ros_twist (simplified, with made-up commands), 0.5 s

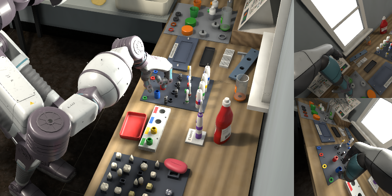R 543 207 58, 0 0 -100, 55 83 -1, 18, tips 22 31 153, 23 85 155, 9 55 93. L 513 653 318, 0 0 -100, -100 0 0, 119, tips 21 13 152, 30 -130 154, 6 -130 154. Camera 1278 -934 1269, -41 60 -68, 83 55 -2

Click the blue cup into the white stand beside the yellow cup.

right_twist: {linear: {x: 0.000, y: 0.000, z: -0.015}, angular: {x: 0.00, y: 0.00, z: 0.00}}
right_gripper: {position: 0.019}
right_thumb: {thumb_x: 0.000, thumb_y: 0.000, thumb_z: 0.000}
right_index: {index_x: 0.000, index_y: 0.000, index_z: 0.000}
right_middle: {middle_x: 0.000, middle_y: 0.000, middle_z: 0.000}
left_twist: {linear: {x: 0.000, y: 0.000, z: 0.000}, angular: {x: 0.00, y: 0.00, z: 0.00}}
left_gripper: {position: 0.119}
left_thumb: {thumb_x: 0.000, thumb_y: 0.000, thumb_z: 0.000}
left_index: {index_x: 0.000, index_y: 0.000, index_z: 0.000}
left_middle: {middle_x: 0.000, middle_y: 0.000, middle_z: 0.000}
